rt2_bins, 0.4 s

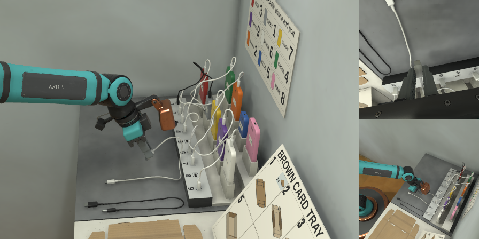R 660 -52 90, 34 -23 -91, 57 82 0, 15. Base. Camera -73 -940 976, 57 60 -56, 74 -67 3

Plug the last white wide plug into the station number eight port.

0 156 100 136 96 84 131 255 128 128 128
